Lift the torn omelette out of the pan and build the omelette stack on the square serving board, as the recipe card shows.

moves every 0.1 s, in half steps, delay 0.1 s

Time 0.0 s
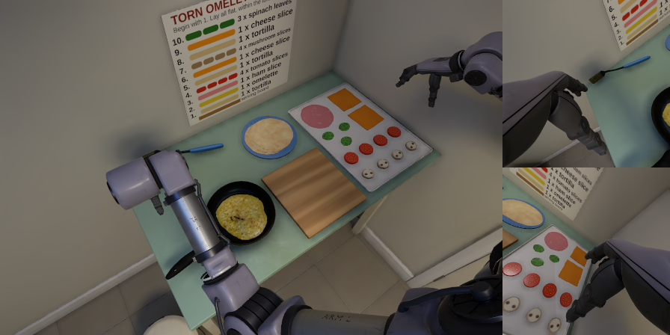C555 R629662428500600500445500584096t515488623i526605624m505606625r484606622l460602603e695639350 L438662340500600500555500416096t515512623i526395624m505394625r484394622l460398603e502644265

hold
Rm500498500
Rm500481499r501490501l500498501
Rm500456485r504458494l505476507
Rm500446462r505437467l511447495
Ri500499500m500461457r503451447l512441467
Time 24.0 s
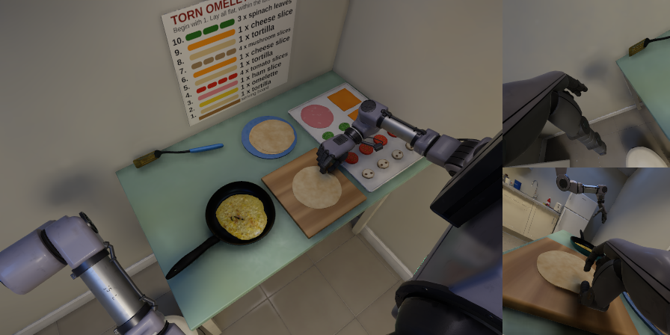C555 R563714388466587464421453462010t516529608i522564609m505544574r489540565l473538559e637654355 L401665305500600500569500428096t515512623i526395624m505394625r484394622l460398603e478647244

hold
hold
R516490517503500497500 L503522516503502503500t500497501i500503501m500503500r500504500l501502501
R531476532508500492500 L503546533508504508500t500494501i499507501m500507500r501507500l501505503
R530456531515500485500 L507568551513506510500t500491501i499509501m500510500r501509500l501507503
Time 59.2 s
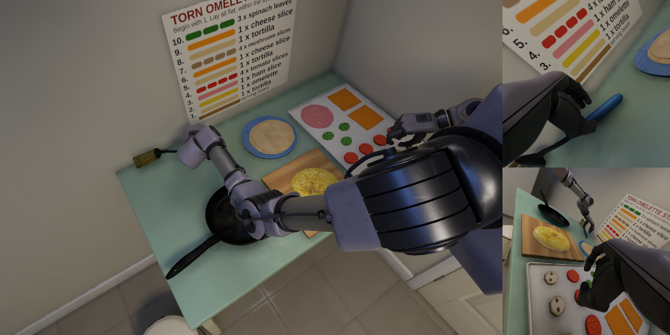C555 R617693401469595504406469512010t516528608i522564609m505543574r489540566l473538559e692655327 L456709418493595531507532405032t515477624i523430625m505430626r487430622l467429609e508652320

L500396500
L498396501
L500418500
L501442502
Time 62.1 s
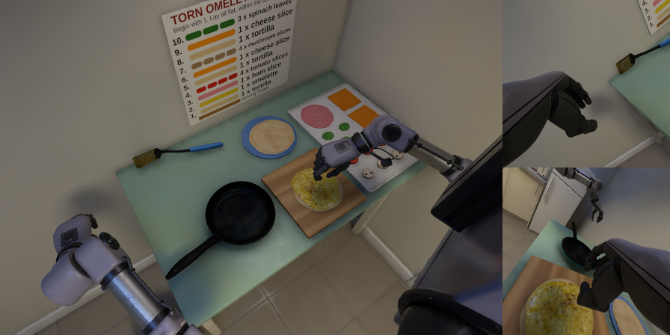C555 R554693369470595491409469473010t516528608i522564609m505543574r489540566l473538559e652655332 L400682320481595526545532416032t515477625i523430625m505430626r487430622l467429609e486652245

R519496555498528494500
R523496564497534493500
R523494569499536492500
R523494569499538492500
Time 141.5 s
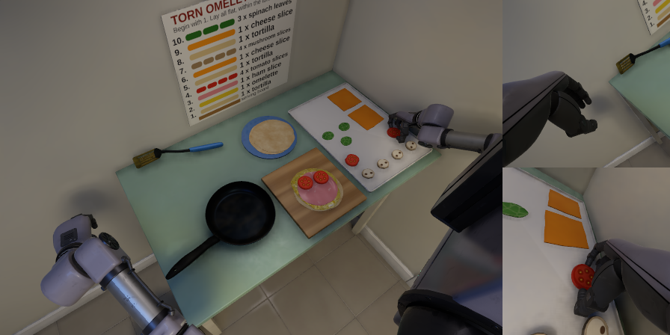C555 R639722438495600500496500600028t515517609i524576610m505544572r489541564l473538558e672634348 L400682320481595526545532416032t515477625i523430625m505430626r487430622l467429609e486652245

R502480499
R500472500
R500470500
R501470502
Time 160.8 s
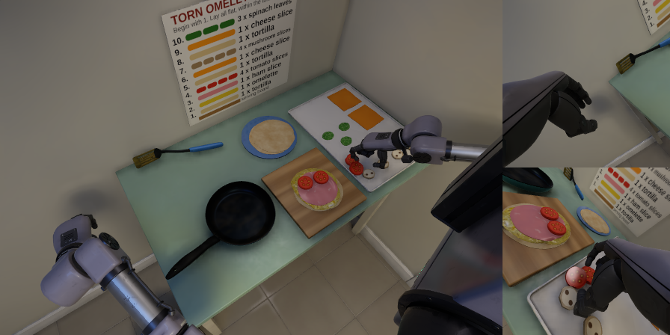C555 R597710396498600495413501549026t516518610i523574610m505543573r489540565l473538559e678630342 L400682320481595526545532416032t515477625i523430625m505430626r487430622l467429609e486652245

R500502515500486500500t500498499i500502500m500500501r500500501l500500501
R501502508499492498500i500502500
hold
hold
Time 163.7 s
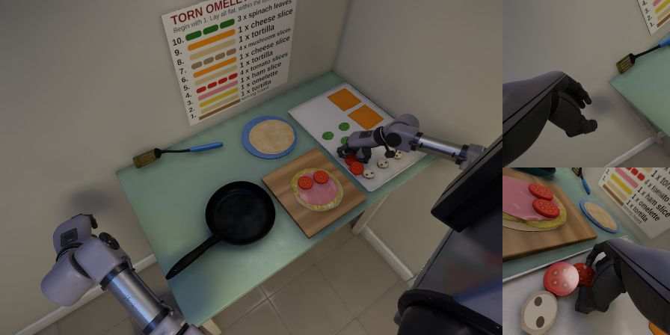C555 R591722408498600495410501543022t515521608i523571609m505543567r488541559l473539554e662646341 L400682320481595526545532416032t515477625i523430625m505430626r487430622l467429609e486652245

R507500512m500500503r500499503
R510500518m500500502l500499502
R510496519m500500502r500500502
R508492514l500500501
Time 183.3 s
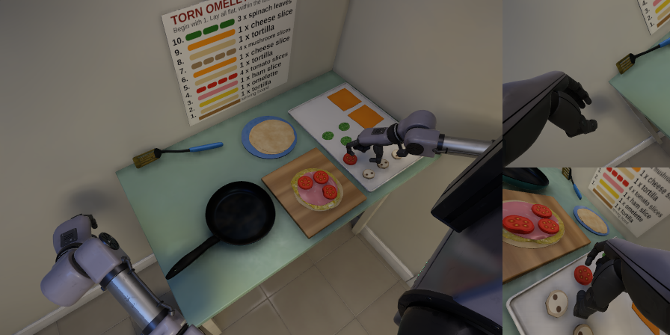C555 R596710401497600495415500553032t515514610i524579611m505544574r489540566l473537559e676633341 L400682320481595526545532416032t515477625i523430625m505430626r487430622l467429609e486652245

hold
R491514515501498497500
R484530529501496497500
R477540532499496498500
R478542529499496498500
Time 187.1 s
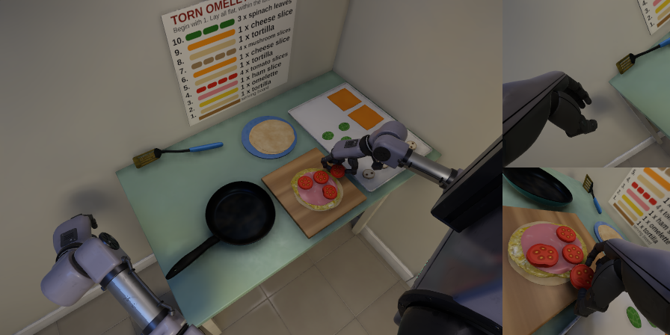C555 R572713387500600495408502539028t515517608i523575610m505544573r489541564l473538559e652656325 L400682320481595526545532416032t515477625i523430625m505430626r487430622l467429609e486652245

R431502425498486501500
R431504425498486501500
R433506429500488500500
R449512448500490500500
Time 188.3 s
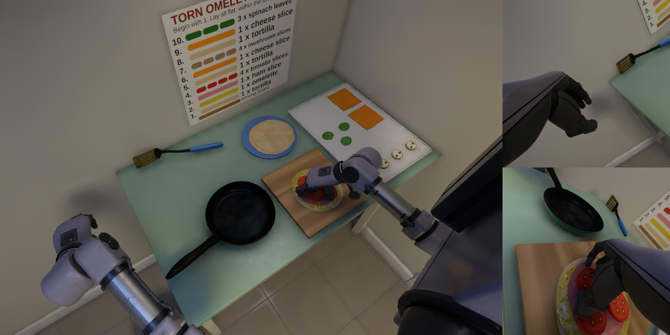C555 R551716365500600495403501526030t515515609i524577610m505544574r489540566l473538559e620664298 L400682320481595526545532416032t515477625i523430625m505430626r487430622l467429609e486652245

R501474506t500503500i500497500
R500452520500498500500t500507500i499493500
R499452553503494501500t500510500i499491500
R497466584503490503500t500505500i499495500
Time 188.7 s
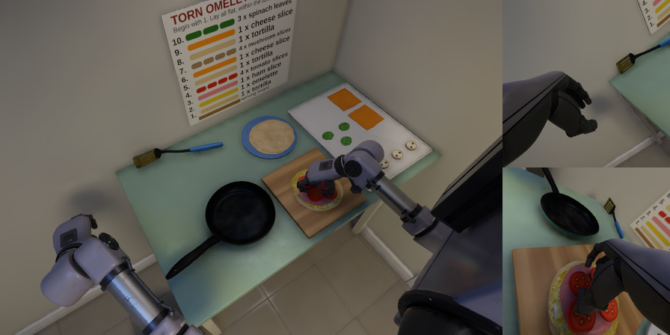C555 R551709370500600496403501524021t515521609i523570610m505544574r489540566l473538559e621665304 L399682320481595526545532416032t515477625i523430625m505430626r487430622l467429609e486652245

R496478604502490504500i499495500
R497488610502490504500t500501500
R498496607503490503500i500497500
R498500612503488503500t500503500
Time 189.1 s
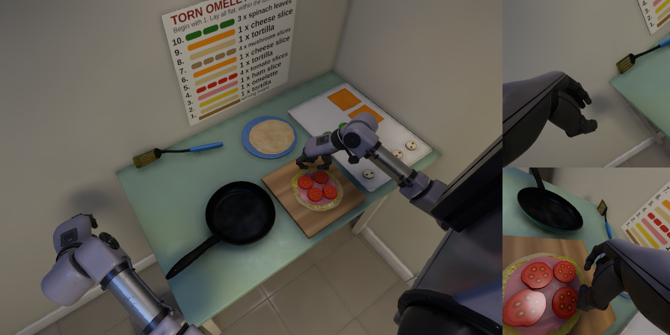C555 R550706390498600497402499517016t515524609i523566610m505544574r489540566l473538559e625665324 L400682320481595526545532416032t515477625i523430625m505430626r487430622l467429609e486652245

R497504610503488503500t500500499
R496508608503490503500t500503499i500496499m500500499r500500499
R498512607503490503500t500501500i500500499m500500501r500499500
R497514601503490503500i500500499m500500501r500500501
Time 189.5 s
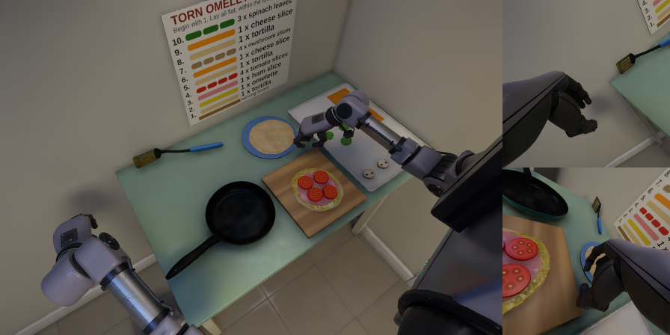C555 R549708417496600498400496508012t516527608i522563609m505544574r489540566l473538559e622658352 L400682320481595526545532416032t515477625i523430625m505430626r487430622l467429609e486652245

R499510579503492503500t500501500i500502501r500500501
R499508553503494503500
R499506529
R499502513
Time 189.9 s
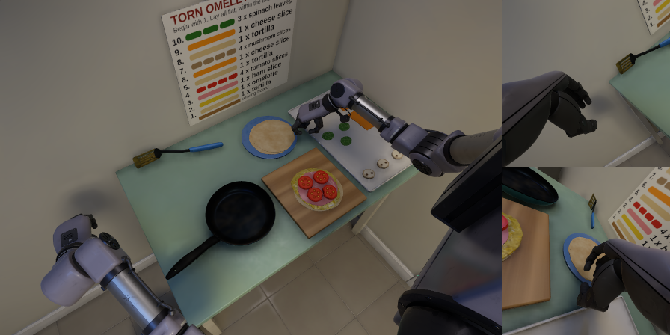C555 R549709429495600500400495503011t516528608i523565610m505544575r489540567l473538559e616654361 L400682320481595526545532416032t515477625i523430625m505430626r487430622l467429609e486652245

R499500503
hold
hold
hold
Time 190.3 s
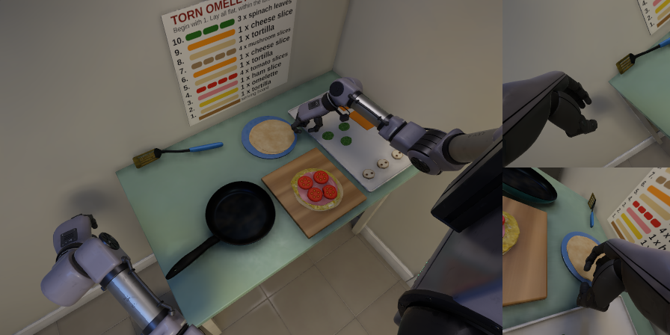C555 R549709430494600500400494503011t516528608i523565610m505544575r489540567l473538559e615654363 L400682320481595526545532416032t515477625i523430625m505430626r487430622l467429609e486652245

R482512510
R465524519
R452532525
R456536523
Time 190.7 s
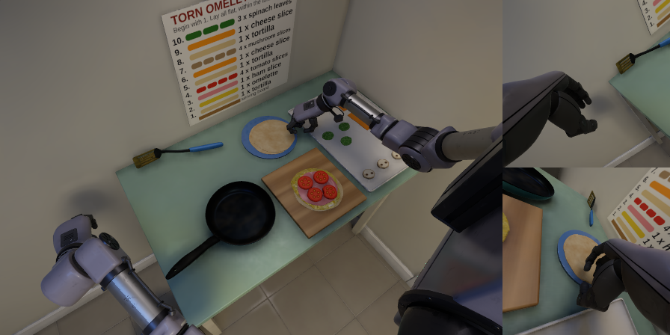C555 R544713433494600500400494503011t516528608i523565610m505544575r489540567l473538559e610653364 L399682320481595526545532416032t515477625i523430625m505430626r487430622l467429609e486652245

R469534515502500499500
R485528506
R497522499
R499514498
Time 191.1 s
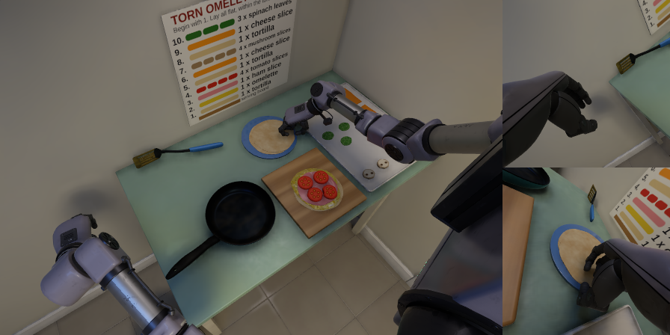C555 R539720435495600500400495503011t516528608i523565610m505544575r489540567l473538559e598648368 L400682320481595526545532416032t515477625i523430625m505430626r487430622l467429609e486652245

R500508500
hold
hold
Rt500502500i500499500
Rt500505500i500496500
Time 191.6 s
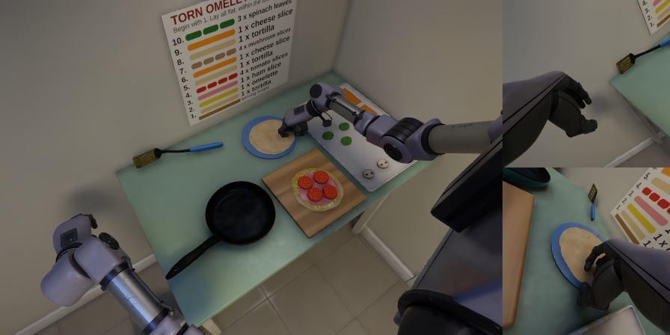C555 R538721435494600500400494503011t516528608i522564609m505544575r489540567l473538559e598648368 L400682320481595526545532416032t515477625i523430625m505430626r487430622l467429609e486652245

hold
Ri500496501
Rt500502500i500496501
Rt500502500i500496500
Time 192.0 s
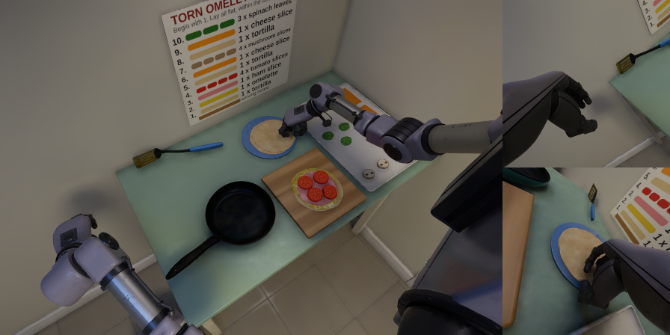C555 R538721435494600501400494503005t516532608i522560609m505544575r489540567l473538559e598648368 L400682320481595526545532416032t515477625i523430625m505430626r487430622l467429609e486652245

R502504499499500498500t500503500i500495500
Rt500503500i500495500
Rt500504500
Rt500504500i500496500
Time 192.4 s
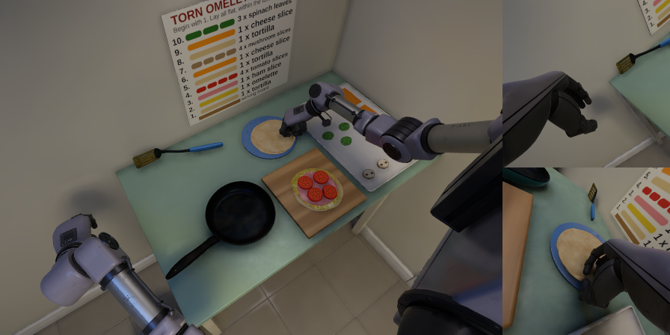C555 R538721435495600500400495503000t516535608i522555609m505544575r489540567l473538559e597648368 L399682320481595526545532416032t515477625i523430625m505430626r487430622l467429609e486652245

Rt500504500i500496500
R504504498t500504500i500501501
Rt500504500
Rt500505499i500502500
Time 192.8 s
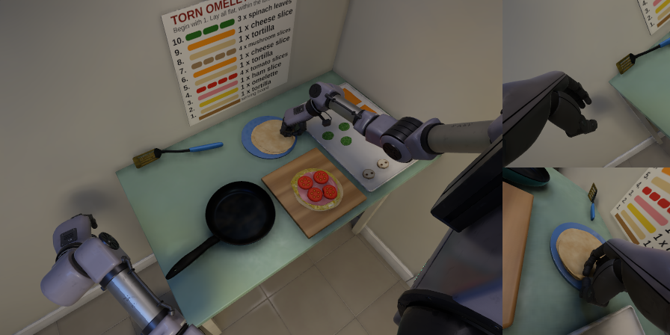C555 R538721435495600500400495503000t515539609i521554609m505544575r489540567l473538559e597648368 L400682320481595526545532416032t515477625i523430625m505430626r487430622l467429609e486652245

Rt500505499
Rt500505499
hold
Rt501501499i500498500m500500499r500500499
Rt501504497i500496498m500500497r500500497l500500499
Rt501506496i499493497l500500497
Rm500500497r500500497
Rm500500497r500500497l500500498
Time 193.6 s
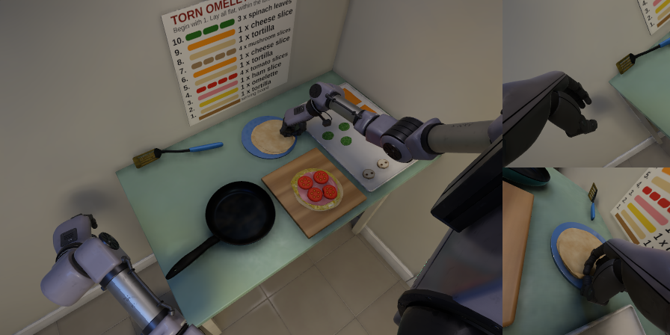C555 R538721435495600500400495503000t515542608i522555609m505544572r489540564l473538558e597648368 L400682320481595526545532416032t515477625i523430625m505430626r487430622l467429609e486652245

Rm500500497r500500497l500500498
Rm500500497r500500497l500500498
Rm500500497r500500497l500500498
R501500497m500500497r500501497l500501498
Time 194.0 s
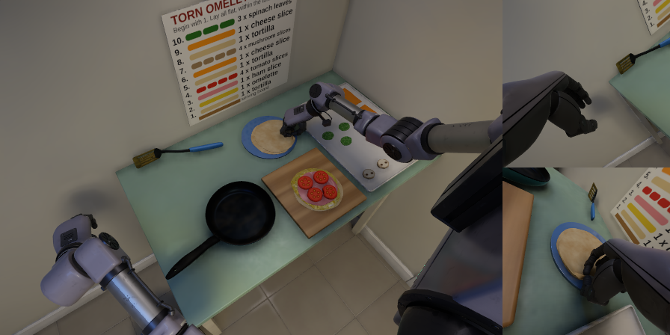C555 R538721435495600500400495503000t515542608i522554609m505544569r489540560l473538555e597648368 L400682320481595526545532416032t515477625i523430625m505430626r487430622l467429609e486652245

R497484497m500500497l500501498
R490462498501500502500m500500497r500501498l500501498
R480438500501500506500r500501499
R473422503500500511500m500501498r500501499l500501499
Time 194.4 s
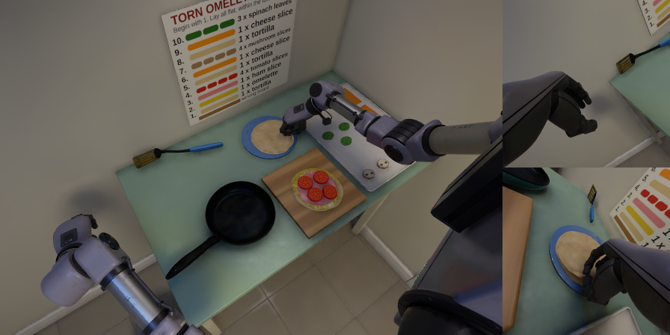C555 R537717435495600501400495503000t515542608i522554609m505544565r488541557l472539552e599649367 L400682320481595526545532416032t515477625i523430625m505430626r487430622l467429609e486652245

R468412503500500515500r500502499
R468404501499500518500
R475402502498500516500
R482402503499500513500
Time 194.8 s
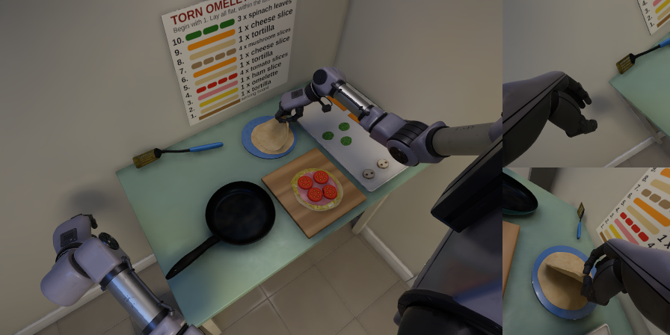C555 R531699435485599501401485503000t515542608i521554609m505545563r488543556l472540551e602650367 L400682320481595526545532416032t515477625i523430625m505430626r487430622l467429609e486652245

R489410505500500511500
R493418503500500511500
R495440504
R497458503498500505500
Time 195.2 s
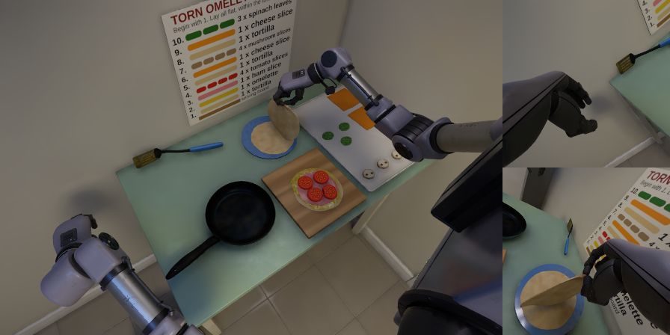C555 R528679436476597502403476503000t515542608i521554609m505545563r488543556l472540551e606648370 L400682320481595526545532416032t515477625i523430625m505430626r487430622l467429609e486652245

R498478501
hold
hold
hold
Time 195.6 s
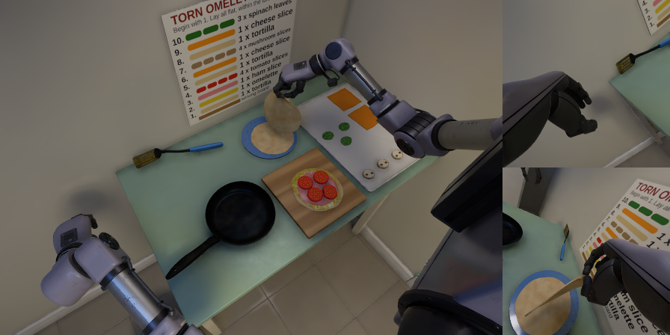C555 R527674436474597501403474504000t515542608i521554609m505545563r488543556l472540551e606647371 L400682320481595526545532416032t515477625i523430625m505430626r487430622l467429609e486652245

hold
hold
R501500497500498500500
R501500482500496500500
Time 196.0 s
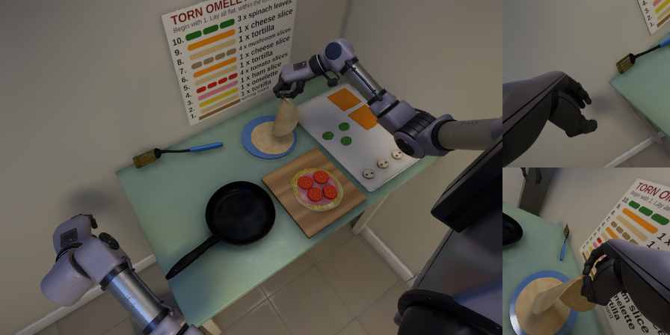C555 R527674436474597501403474504000t515542608i521554609m505545563r488543556l472540551e606647371 L400682320481595526545532416032t515477625i523430625m505430626r487430622l467429609e486652245

R503500462500494500500
R504500438497492499500
R506500421497490499500
R507500408497486499500
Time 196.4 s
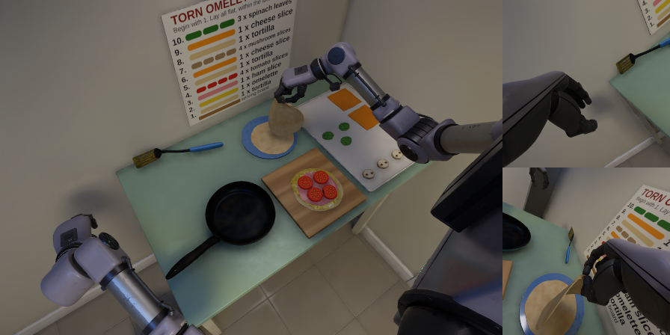C555 R528673428475597499403475500000t515542608i521554609m505545563r488543556l472540551e609650368 L400682320482595526545532416032t515477625i523430625m505430626r487430622l467429609e486652245

R507500399496484500500
R507500393496484500500
R508500390496484500500
R508498392496484500500
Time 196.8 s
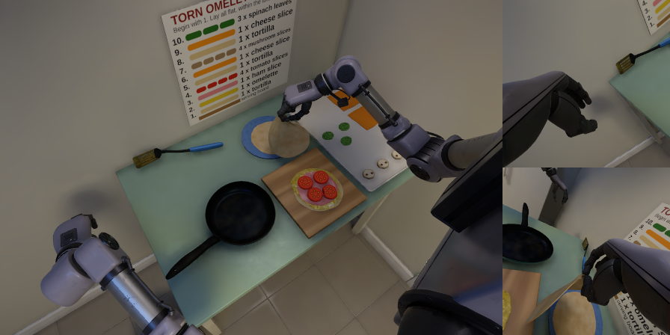C555 R529673407475597495404475490000t515542608i521554609m505545563r488543556l472540551e615657357 L400682320482595526545532416032t515477625i523430625m505430626r487430622l467429609e486652245

R508498392495484498500
R507500393495484498500
R506500391495484498500
R506500402496486500500
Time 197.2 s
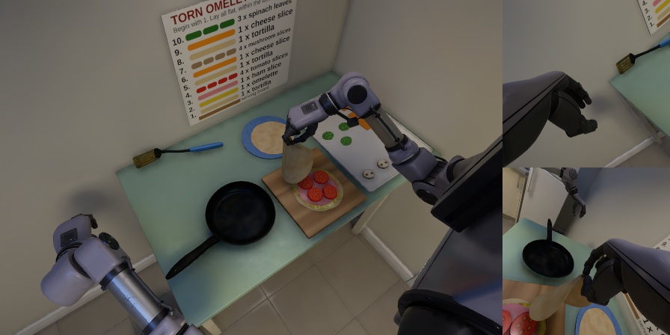C555 R531673384477597490405475480000t515542608i521554609m505545563r488543556l472540551e616663342 L400682320481595526545532416032t515477625i523430625m505430626r487430622l467429609e486652245

R505500415496486500500
R504500433497488499500
R502498449497492499500
R502500464
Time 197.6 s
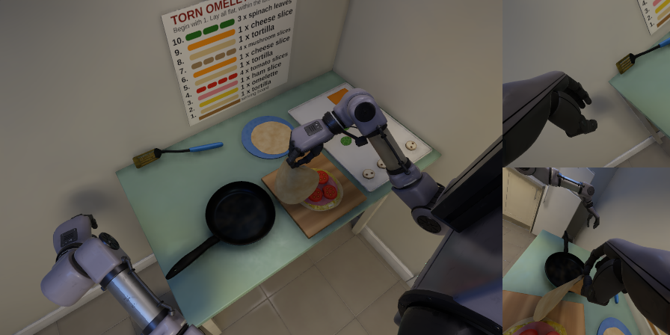C555 R532673365478597486407475472000t515542608i521554609m505545563r488543556l472540551e611666326 L400682320481595526545532416032t515477625i523430625m505430626r487430622l467429609e486652245

R502504475
R503516486
R507526497
R523534512498498501500
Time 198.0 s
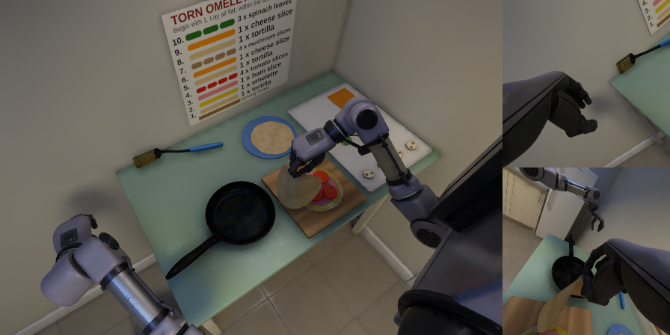C555 R533674359478597485408475471000t515542608i521554609m505545563r488543556l472540551e609666319 L400682320481595526545532416032t515477625i523430625m505430626r487430622l467429609e486652245

R537534526495500504500
R547532534494500507500
R551530537494500507500
R551530537495500509500
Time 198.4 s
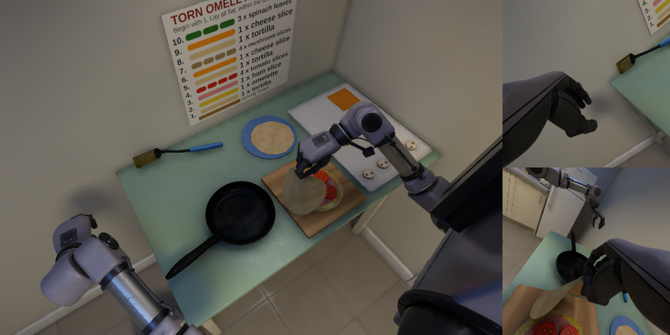C555 R539681364477596483409472471000t515542608i521554609m505545563r488543556l472540551e626665327 L400682320482595526545532416032t515477625i523430625m505430626r487430622l467429609e486652245

R548532536495500509500
R550536535494502507500
R545538533495502509500
R545544533493500509500
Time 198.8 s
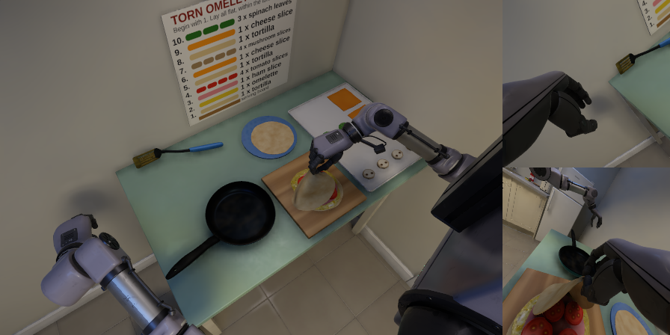C555 R551689372471593479410466472000t515542608i521554609m505545563r488543556l472540551e650654342 L400682320482595526545532416032t515477625i523430625m505430626r487430622l467429609e486652245

R542546532493500509500t502506497
R539548531495500509500
R538552527495500509500
R534552525494500507500
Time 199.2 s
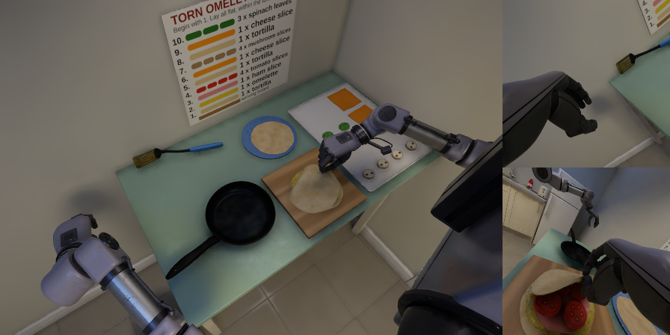C555 R558698378465590475413459474000t515542608i521554609m505545563r488543556l472540551e655649347 L400682320481595526545532416032t515477625i523430625m505430626r487430622l467429609e486652245

R534550523494500507500
R526540520496500506500
R519530514497500503500
R509516507
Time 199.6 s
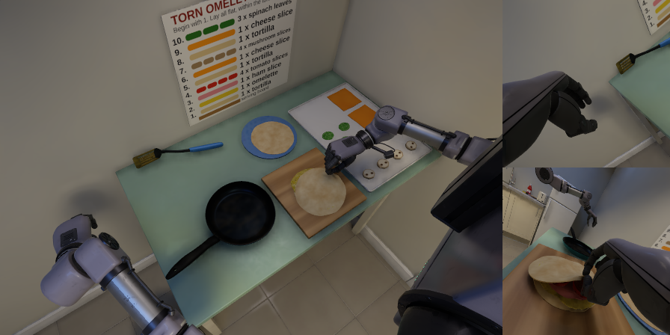C555 R565708383460587472415453476000t515542608i521554609m505545563r488543556l472540551e654648349 L400682320481595526545532416032t515477625i523430625m505430626r487430622l467429609e486652245

hold
R500500500500500500500
hold
R500500500
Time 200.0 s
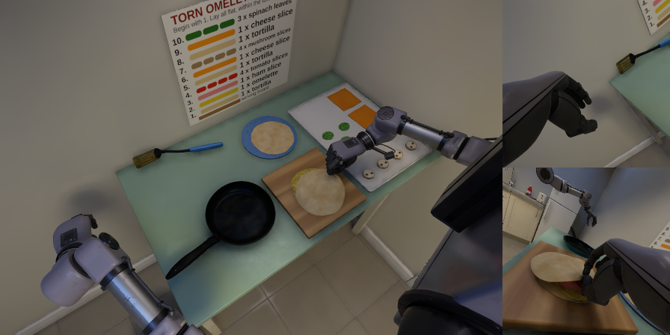C555 R566710384460587471415453476000t515542608i521554609m505545563r488543556l472540551e653649350 L400682320481595526545532416032t515477625i523430625m505430626r487430622l467429609e486652245

Rt502505497i500495497
Rt501499499i500500499m500499504r500498503l500499503
Rt501491500i501507500m500498508r500499506l500499504
Rt501487502i501510501m500500507r500498508l501497506
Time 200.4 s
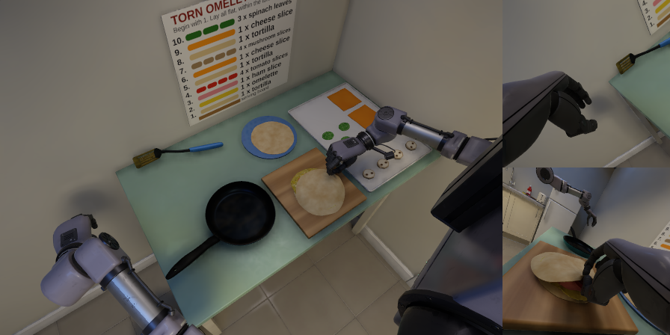C555 R566710384460587471415453476000t515542608i522554609m505544564r488543556l472540552e653649350 L400682320481595526545532416032t515477625i523430625m505430626r487430622l467429609e486652245

Rt500489501m500500506l500498506
Rm500500505r500499504
hold
hold
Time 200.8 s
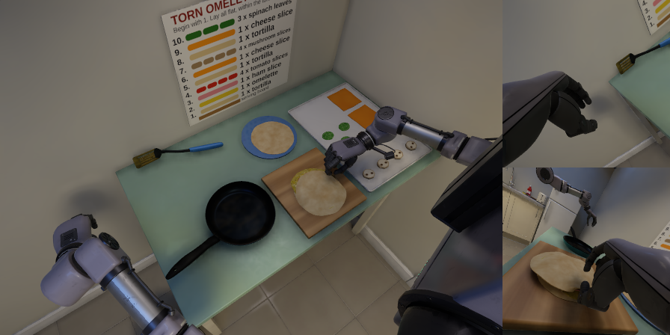C555 R566710384460587471415453476009t515529608i522564610m505543573r489541565l473537559e653649350 L400682320481595526545532416032t515477625i523430625m505430626r487430622l467429609e486652245

hold
hold
hold
hold
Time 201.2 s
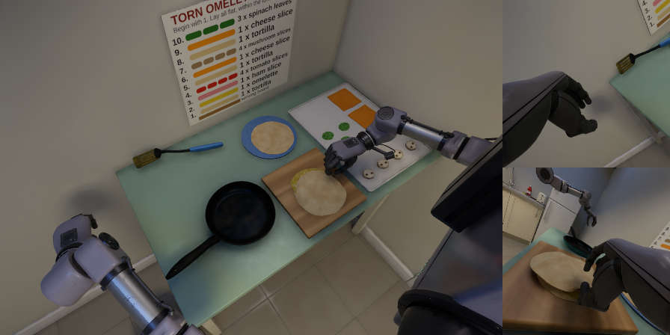C555 R566710384460587471415453476010t515529608i522564610m505543574r489540566l473537560e653649350 L400682320481595526545532416032t515477625i523430625m505430626r487430622l467429609e486652245

hold
R519490514501500497500t500499500i500501500
R535476526506500493500
R532460525513500484500
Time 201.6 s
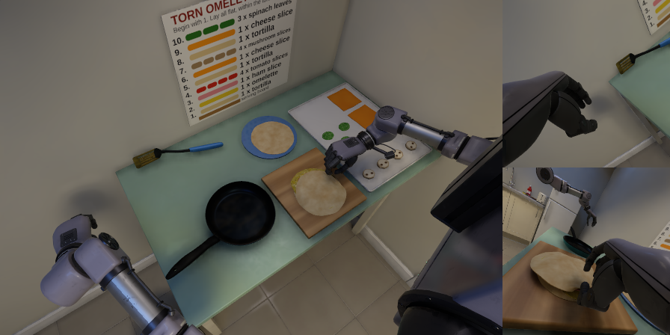C555 R569708385461588472415454476011t515528608i522564610m505543574r489541566l473537560e657645353 L399682320481595526545532416032t515477625i523430625m505430626r487430622l467429609e486652245

R519450514517502473500
R510450513517512473500
R510460519513524479500
R512478523503530488500
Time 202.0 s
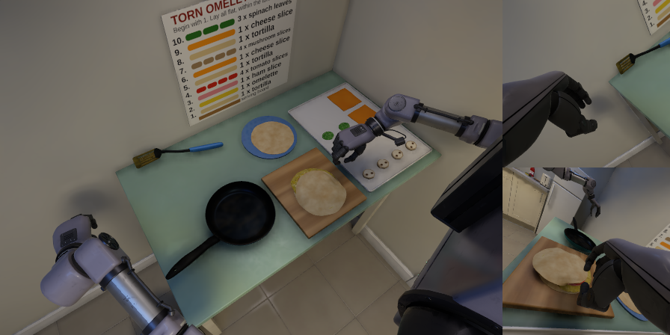C555 R573700389474595482408470475011t515528608i523565610m505543574r489541566l473537560e665637355 L399682320481595526545532416032t515477625i523430625m505430626r487430622l467429609e486652245

R511490526498534494500
R510496528497538499500
R512498528497538499500
R511500526497536499500
